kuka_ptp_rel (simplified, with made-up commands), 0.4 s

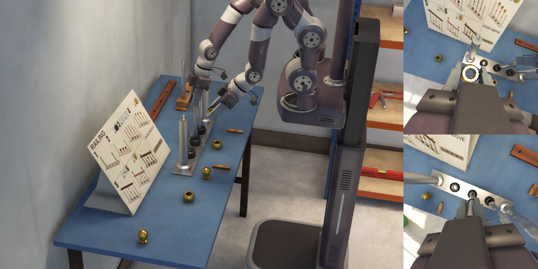R joints -32 33 25 86 1 20 0, 475 71 206, 23 15 -96, 53 -85 0, 19. L joints 10 -5 37 142 0 -34 0, 365 243 270, 64 11 -76, 17 -99 0, 43. Torso joints 789. Base. Camera -27 2129 1415, 19 -82 -54, -97 -23 1

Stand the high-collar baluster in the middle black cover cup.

R: PTP_REL {A1 -0.02, A2 1.86, A3 0.92, A4 -0.63, A5 0.05, A6 -2.16, A7 -0.04}
R: GRIP(0.0)
L: GRIP(32.9)
